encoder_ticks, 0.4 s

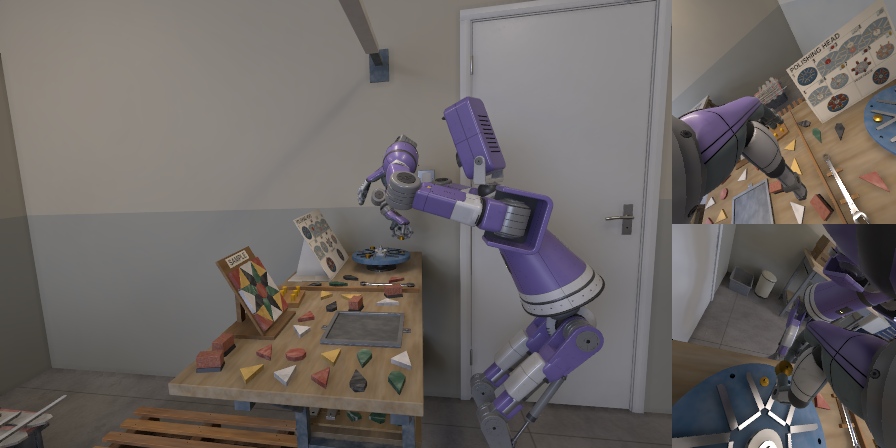R joints 140 64 -116 81 123 -113 -139, 408 -393 133, 0 0 -100, -92 39 0, 10, tips 18 29 107, 18 63 108, 7 45 63, -10 43 56. L joints 133 4 -62 92 66 -115 77, 479 -79 342, 0 0 -100, -100 0 0, 96, tips 15 12 123, 21 -106 124, 4 -106 125, -13 -107 122. Torso joints 395. Base. Camera 320 1394 480, 21 -97 -15, -98 -21 -5
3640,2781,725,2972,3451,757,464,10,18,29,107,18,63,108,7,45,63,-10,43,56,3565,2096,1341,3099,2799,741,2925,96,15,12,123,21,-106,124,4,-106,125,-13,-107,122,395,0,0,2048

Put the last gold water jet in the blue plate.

3586,2767,706,2991,3395,803,368,0,17,33,105,20,55,104,7,44,63,-10,42,56,3566,2096,1342,3099,2800,740,2925,96,15,12,123,21,-106,124,4,-106,125,-13,-107,122,395,0,0,2048
